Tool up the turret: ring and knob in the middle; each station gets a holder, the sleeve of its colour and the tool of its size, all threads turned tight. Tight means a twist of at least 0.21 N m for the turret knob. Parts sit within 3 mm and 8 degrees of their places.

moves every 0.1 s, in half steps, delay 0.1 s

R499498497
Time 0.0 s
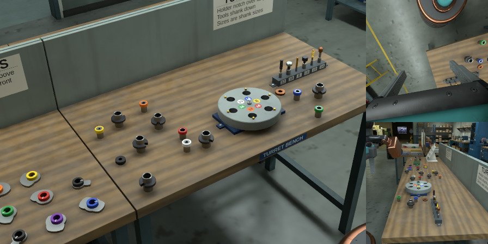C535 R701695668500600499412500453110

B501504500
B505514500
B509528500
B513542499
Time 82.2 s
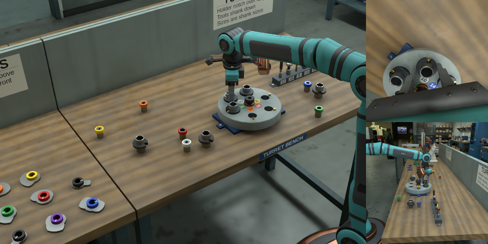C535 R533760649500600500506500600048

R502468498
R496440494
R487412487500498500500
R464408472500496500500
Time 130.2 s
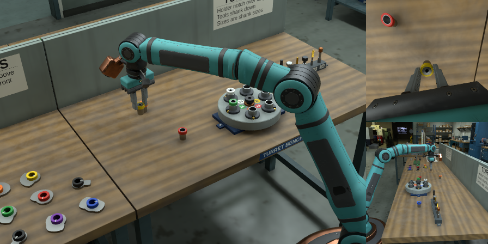C535 R452749622500600500422500438031

R639482531
R638482532
R638482532
R638482533
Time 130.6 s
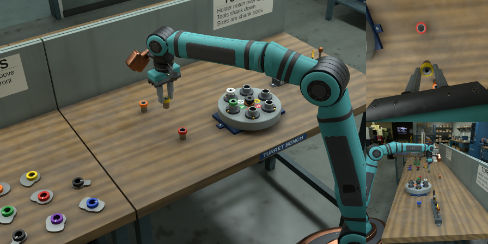C535 R475747627500600500422500438031

R638482533
R636480531
R638480532
R638482533
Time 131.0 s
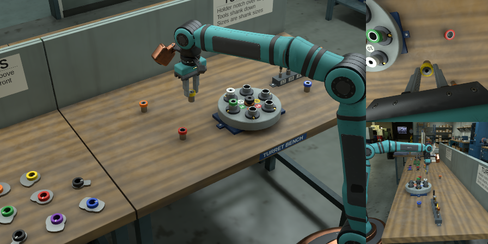C535 R499744633500600500421500438031

R638482533
R638482533
R638482533
R638482533
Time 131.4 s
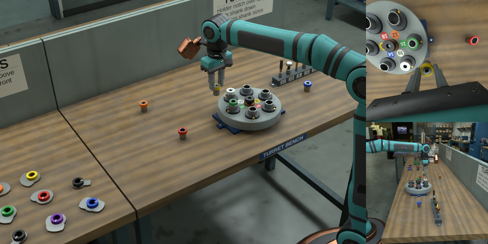C535 R522742639500600500422500438031

R638482532
R638484533
R636488531
R632496530
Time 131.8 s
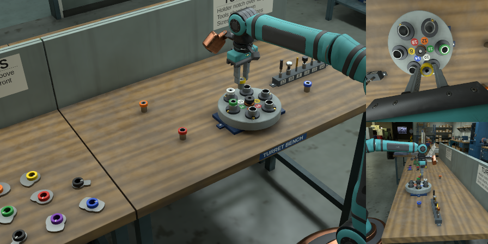C535 R542740644500600500422499438031

R616512528
R594526523
R560532514
R532530508
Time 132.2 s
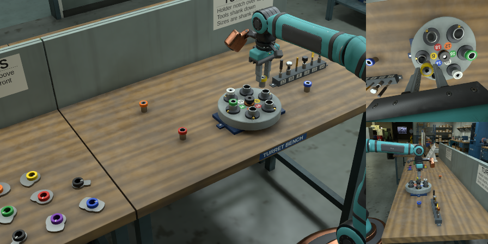C535 R564742649500600500421499438031

R513518500
hold
R501500498
hold
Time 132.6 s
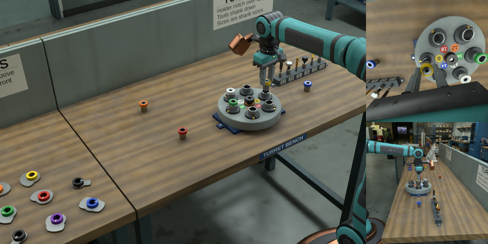C535 R566746650500600500422500438031

hold
R501500498
R500504497
R500512497
R500520497
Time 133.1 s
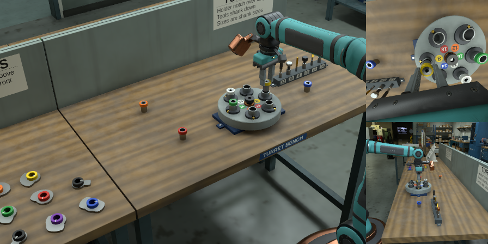C535 R566747650500600500422500438031

R501528498
R501534498
R501530498502500501500
R501522498
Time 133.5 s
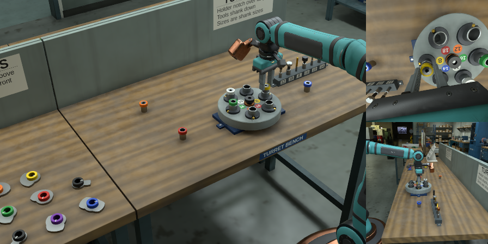C535 R566752650500600500422500438031

R501512498
hold
hold
R501500498500500500517
hold
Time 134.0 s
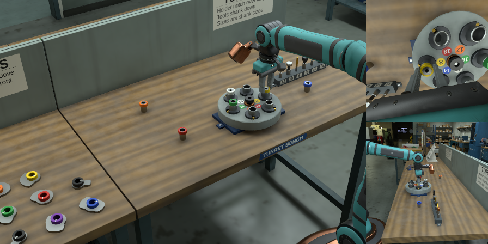C535 R566754650499600500422500438031

hold
hold
R501494498
R501476498
